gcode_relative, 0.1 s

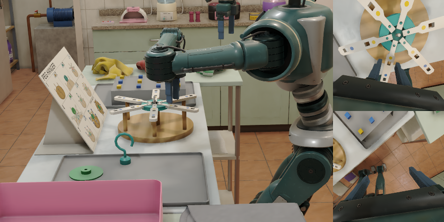R 364 -313 275, 0 0 -100, 0 -100 0, 110. L 404 120 132, 1 0 -100, -7 -100 0, 36. Base. Camera -362 1761 697, 41 -85 -32, -90 -43 -3

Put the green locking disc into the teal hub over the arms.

T2 G91 G1 X4.4 Y17.6 Z7.3 A0.1 B0.0 C2.7 S46.1
